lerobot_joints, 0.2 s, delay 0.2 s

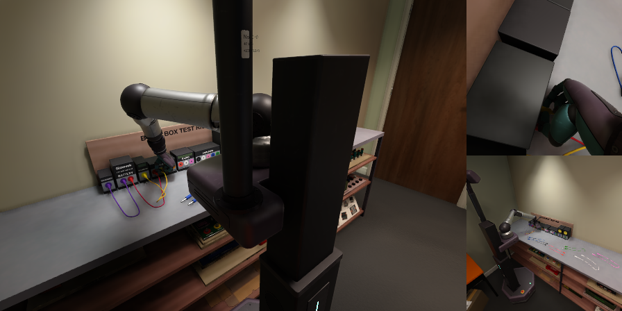R joints -36 85 -52 62 54 49 94, 688 98 30, 28 41 -87, -13 -88 -46, 0, tips 15 37 105, 19 56 107, 7 45 62, -10 44 55, -22 42 50. Torso joints 805. Base. Camera -328 346 515, 76 -52 -38, -58 -82 -3
{"j1.pos": -36.1, "j2.pos": 84.6, "j3.pos": -52.0, "j4.pos": 62.3, "j5.pos": 53.9, "j6.pos": 49.2, "j7.pos": 93.8, "grip.pos": 0, "thumb_x.pos": 15.1, "thumb_y.pos": 37.0, "thumb_z.pos": 105.0, "index_x.pos": 18.7, "index_y.pos": 56.1, "index_z.pos": 107.1, "middle_x.pos": 6.7, "middle_y.pos": 45.0, "middle_z.pos": 62.4, "ring_x.pos": -10.2, "ring_y.pos": 43.6, "ring_z.pos": 55.3, "little_x.pos": -22.0, "little_y.pos": 42.1, "little_z.pos": 50.2, "t1.pos": 805.5, "forward.pos": 0.0, "left.pos": 0.0, "turn_left.pos": 0.0}

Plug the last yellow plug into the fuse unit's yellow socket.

{"j1.pos": -36.6, "j2.pos": 83.7, "j3.pos": -51.1, "j4.pos": 65.0, "j5.pos": 56.0, "j6.pos": 44.7, "j7.pos": 87.6, "grip.pos": 0, "thumb_x.pos": 21.2, "thumb_y.pos": 63.3, "thumb_z.pos": 85.8, "index_x.pos": 24.7, "index_y.pos": 31.7, "index_z.pos": 87.0, "middle_x.pos": 6.7, "middle_y.pos": 45.0, "middle_z.pos": 62.5, "ring_x.pos": -10.3, "ring_y.pos": 43.8, "ring_z.pos": 55.1, "little_x.pos": -21.5, "little_y.pos": 42.0, "little_z.pos": 50.4, "t1.pos": 806.1, "forward.pos": 0.2, "left.pos": 0.0, "turn_left.pos": 0.0}
